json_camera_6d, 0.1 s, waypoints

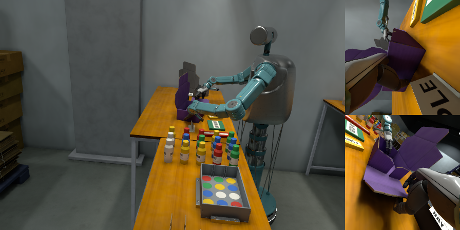R 211 -109 2126, -30 95 12, -69 -13 -71, 16, tips 17 25 106, 17 68 107, 6 44 74. L 92 23 1814, -50 61 61, -32 53 -79, 6, tips 15 -37 123, 21 -57 124, 5 -59 125. Base. Camera 658, 6 -94 -34
{"right": {"position": [0.211, -0.109, 2.126], "rotation": [0.656, 0.294, -0.696, -0.695, -0.127, -0.708], "gripper": 0.016, "thumb": [0.017, 0.025, 0.106], "index": [0.017, 0.068, 0.107], "middle": [0.006, 0.044, 0.074]}, "left": {"position": [0.092, 0.023, 1.814], "rotation": [0.803, 0.591, 0.075, -0.317, 0.530, -0.787], "gripper": 0.006, "thumb": [0.015, -0.037, 0.123], "index": [0.021, -0.057, 0.124], "middle": [0.005, -0.059, 0.125]}, "base": [0.000, 0.000, 0.000]}

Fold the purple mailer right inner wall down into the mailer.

{"right": {"position": [0.203, -0.142, 2.082], "rotation": [0.657, 0.297, -0.693, -0.691, -0.131, -0.711], "gripper": 0.015, "thumb": [0.017, 0.025, 0.106], "index": [0.017, 0.068, 0.108], "middle": [0.006, 0.044, 0.074]}, "left": {"position": [0.091, 0.032, 1.817], "rotation": [0.786, 0.614, 0.078, -0.330, 0.523, -0.786], "gripper": 0.000, "thumb": [0.015, -0.043, 0.121], "index": [0.020, -0.056, 0.124], "middle": [0.004, -0.057, 0.124]}, "base": [0.000, 0.000, 0.000]}
